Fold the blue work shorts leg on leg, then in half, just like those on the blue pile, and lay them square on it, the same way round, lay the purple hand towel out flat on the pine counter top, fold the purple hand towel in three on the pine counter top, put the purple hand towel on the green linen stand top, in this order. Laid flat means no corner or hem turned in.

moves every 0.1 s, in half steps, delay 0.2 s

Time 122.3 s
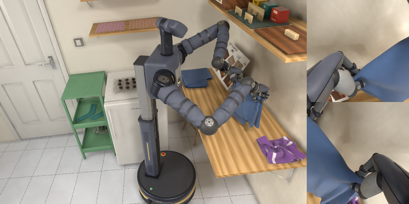C536 R638703522524597508577476558004t516528624i521547625m504548626r487547622l472549609e551688453 L622703569524597508406526477004t516472624i521452625m506452626r487452622l473451609e605633632

hold
hold
hold
hold
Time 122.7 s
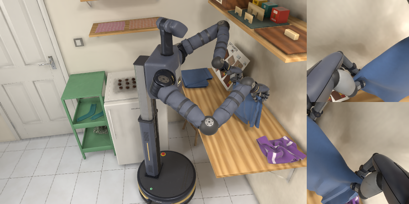C536 R638703522524597508577476558004t516528624i521547625m504548626r487547622l472549609e551688453 L622703569524597508406526477004t516472624i521452625m506452626r487452622l473451609e605633632

hold
hold
hold
hold
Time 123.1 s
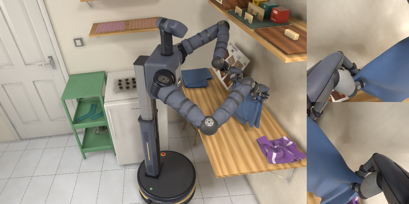C536 R638703522524597508577476558004t516528624i521547625m504548626r487547622l472549609e551688453 L622703569524597508406526477004t516472624i521452625m506452626r487452622l473451609e605633632

hold
hold
hold
hold
